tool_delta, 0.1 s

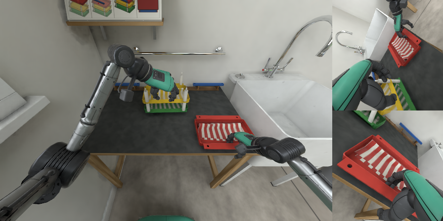R 312 488 258, -1 100 1, 0 -1 100, 55, tips 15 12 124, 23 82 125, 6 82 125, -10 40 66, -22 39 59. L -8 274 368, 1 91 42, -100 1 0, 36, tips 15 -21 124, 24 -72 125, 6 -72 125, -10 -40 66, -21 -39 60. Base. Head 0 33. Camera 512, 0 68 73, 100 0 0

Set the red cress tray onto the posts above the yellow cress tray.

R500502489500500500499t500501500i500500500m500499500r500500500l500500500 L505488510500500500490t500495500i500505500m500505500r500500499l500500500
